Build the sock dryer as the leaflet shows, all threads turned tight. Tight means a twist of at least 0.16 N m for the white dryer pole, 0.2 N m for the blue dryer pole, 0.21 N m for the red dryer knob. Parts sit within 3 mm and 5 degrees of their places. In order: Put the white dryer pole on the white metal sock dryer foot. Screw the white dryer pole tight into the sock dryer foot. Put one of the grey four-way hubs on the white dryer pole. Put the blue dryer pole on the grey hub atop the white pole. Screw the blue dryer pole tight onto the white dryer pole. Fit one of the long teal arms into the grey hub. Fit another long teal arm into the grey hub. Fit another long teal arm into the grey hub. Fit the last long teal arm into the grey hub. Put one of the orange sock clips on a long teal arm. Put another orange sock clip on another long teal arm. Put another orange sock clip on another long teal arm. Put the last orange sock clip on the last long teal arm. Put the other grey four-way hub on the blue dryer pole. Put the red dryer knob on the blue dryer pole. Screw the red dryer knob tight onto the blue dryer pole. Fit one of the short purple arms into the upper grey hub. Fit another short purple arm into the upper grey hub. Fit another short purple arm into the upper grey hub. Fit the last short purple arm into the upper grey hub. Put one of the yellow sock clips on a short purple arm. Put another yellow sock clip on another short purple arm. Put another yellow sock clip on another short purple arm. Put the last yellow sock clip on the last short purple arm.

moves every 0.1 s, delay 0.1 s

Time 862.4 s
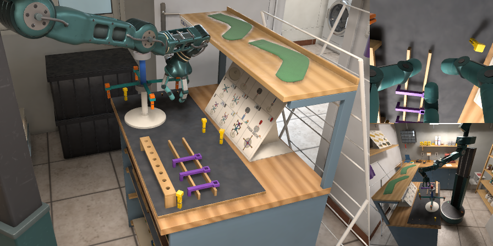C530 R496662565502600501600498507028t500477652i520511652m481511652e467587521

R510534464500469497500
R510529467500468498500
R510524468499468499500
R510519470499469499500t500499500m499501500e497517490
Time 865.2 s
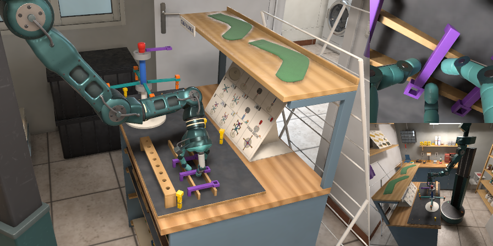C530 R511695506500600501467499594030t500477652i520511652m480512652e449627489

hold
Rt500502500i499499500m501499500
Rt500505500i497498500m503498500
hold
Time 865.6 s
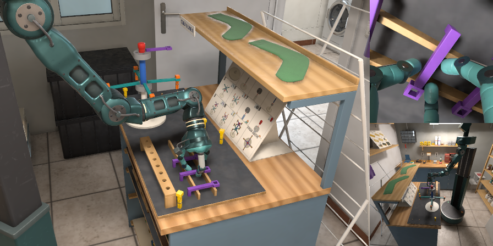C530 R511695506500600501467499594027t500479652i519511652m481511652e449627489

Rt500505500i497498500m503498500
Rt500505500i497498500m503498500
Rt500505500i496498500m503498500
Rt500499500i496498500m504498500
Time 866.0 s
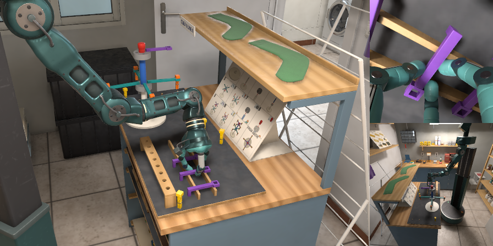C530 R511695506500600501467500594019t500483653i516509653m484509652e449627489

Ri495497500m499500500
hold
Rm499501500
Rt500506498i497498498m505497498
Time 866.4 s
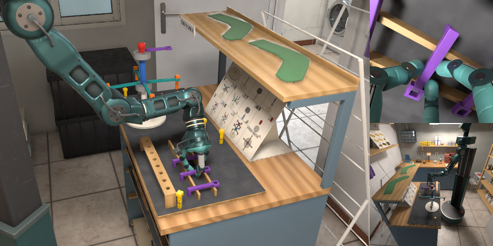C530 R511695506500600501467500594018t500481653i512507653m484509652e449627489

Rt500508497i494497496m508495497
hold
Rm505497498
Ri496497498m503498499
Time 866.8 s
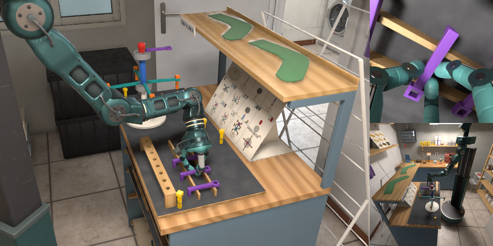C530 R511695506500600501467500594013t500482653i511506651m488507651e449627489

Ri496497498
Ri497497498
R500497500i497496498m503498498
R500485500i497496498m503497498
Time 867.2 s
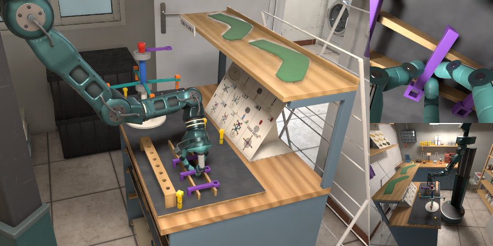C530 R511695506500600501467500594013t500482653i511506652m488507651e449627489

R500473502500501500500i497496498m502497498
R503471516499510501500i497496498m502497499
R506476532499520502500i497496498m502497499
R507484543499527502500i498495498m502497499
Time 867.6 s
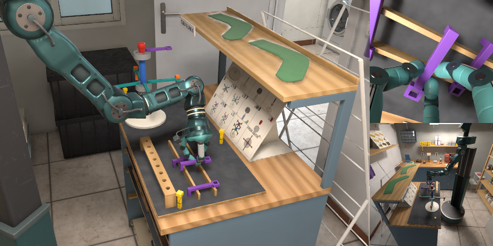C530 R511685510500600500476500597013t500482653i511506652m488507651e450626491

R504492545500530501500i498495498m502497498
R498497541501531500500i498495498m502497498
R492498536502531499500i498495498m502497498
R487497531502532498500i498495498m502497499
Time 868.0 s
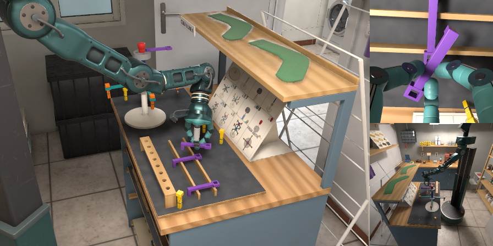C530 R511682530499600501525499597013t500482653i511506652m488507651e465605508

R486495527502532498500t500507497i498495498m501497499
R486494526502532498500i498495498m501497499
R487493526502533499500i498495498m501496499
R488492525502533500500i498495498m501496499
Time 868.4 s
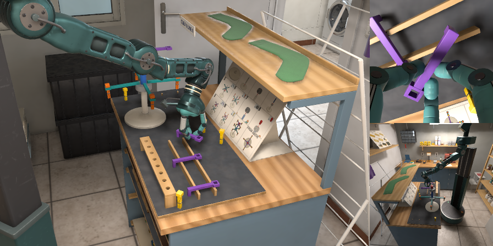C530 R506680541503600503562496579013t500482653i511506652m488507651e467598513

R488491525501532500500i498495498m501496499
R487488525501532501500i498495498m501496499
R487486526501532502500i498495499m501496499
R487484528500532502500i499495499m501496499
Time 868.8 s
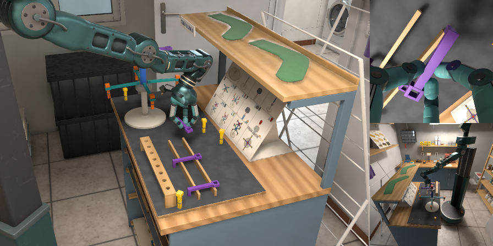C530 R500674553504600502593495536013t500482653i511506652m488507651e467594517

R488482530499532502500i498495498m501496499
R487477531499532503500i498495498m501496499
R485473532500532503500i498495498m501496499
R480467532500532502500i498495498m501495499
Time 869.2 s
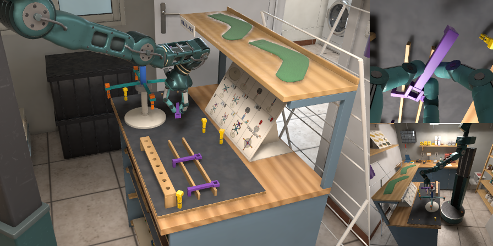C530 R494665566501600500599499490013t500482653i511506652m488507651e464595519

R476462531500531501500i498495498m501495499
R471457527500529501500i498495498m501496499
R469455522500526501500i498496498m501496499
R466454518500524500500i498496499m501496499
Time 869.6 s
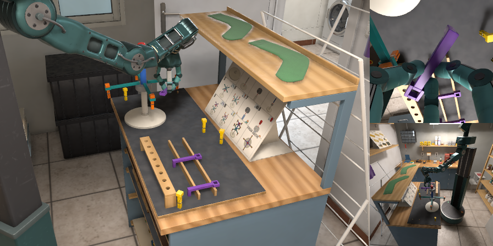C530 R484650577500600500589500454013t500482653i511506652m488507651e458602520

R464454516499523499500i498496499m501496499
R462456513499523499500i498495499m501496499
R461456512500523500500i498495498m501496499
R459458512500523500500i498495498m501496499
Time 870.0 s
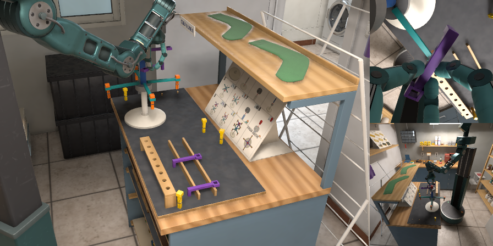C530 R468630583501600499569499427013t500482653i511506652m488507652e449606523

R457461513500523500500i498495498m501496499
R456468516500520501500i498495498m501496499
R456476520501517502500i498495498m500496499
R465489523502512502500i498495498m500496499
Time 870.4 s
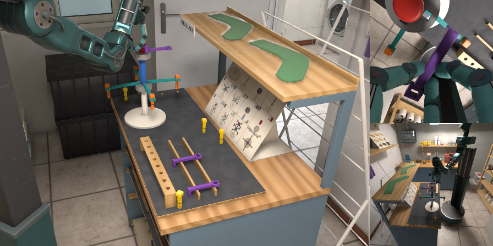C530 R448614590500600500541500409013t500482653i511506652m488507652e437603532

R475500524504507502500i498496498m501496499
R487509518504503501500i498496498m501495499
R495515511503501501500t500508497i498496498m501495499
R500512505i498495498m500496499
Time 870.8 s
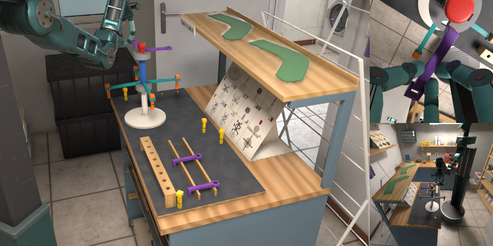C530 R440617598498600504534505406013t500482653i511506652m488507652e432604533

Ri498495498m500496499
R500500500501499500500i498495498m500496498
Ri498496498m501495498
Ri498496498m501495499
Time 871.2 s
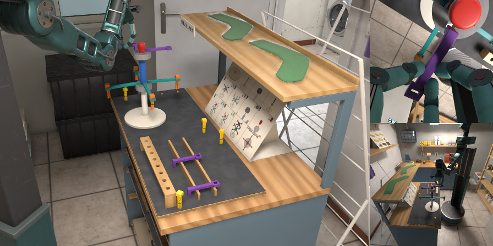C530 R440618599498600505535506407013t500482653i511506652m488507651e432605532

Ri498495498m500496499
R501502500501501499500i498495498m500496499
R502505500502501498500i498495498m501496499
R501505500i498496498m501495499
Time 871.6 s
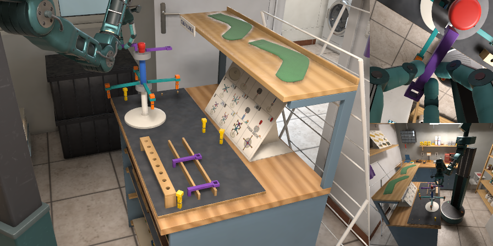C530 R441619599499600507534507406013t500482653i511506652m488507651e432606531

R500504499i498496498m501495499
R500504499i498496499m501495499
R500505500i498496499m501496499
R500504500i498495499m501496499
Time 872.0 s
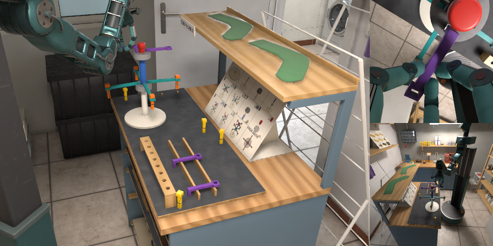C530 R441621599499600507534507406013t500482653i511507652m488507651e431608530

R500504500i498495498m501496499
Ri498495498m501496499
Ri498495498m501496499
Ri498496498m501495499
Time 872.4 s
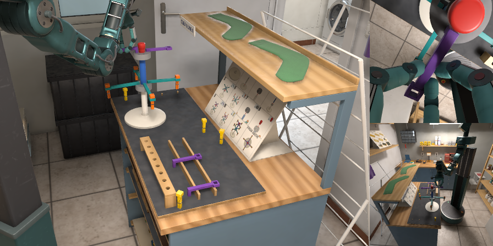C530 R441622599499600507534507406013t500482653i511506652m488507652e431608530

Ri498496498m501495499
Ri498496498m501495498
R500500500i498496498m501496498
R500501500i498496498m500496498
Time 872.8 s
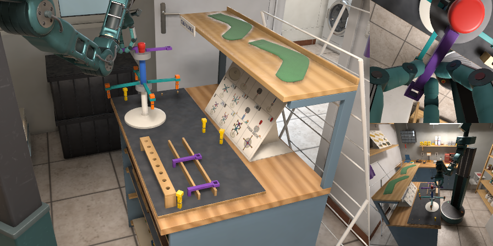C530 R441622599499600507534507406013t500482653i511506652m488507651e431608530

R501502500499500501500i498495498m500496499
R501503500499500502500i498496498m500496499
R501503501499500502500i498496498m501495499
R501504500i498496498m501495499
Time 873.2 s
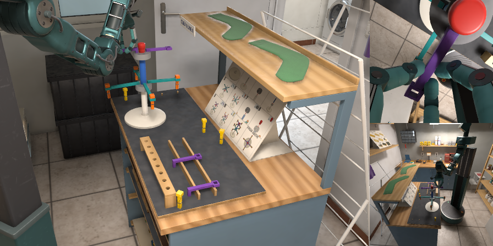C530 R441623599498600506534507406013t500482653i511506651m488507651e432608530

R500503499i498496499m501495500
R500503500i498496499m501496500
R500503501i498496499m501495499
R500503500i498496498m501495498
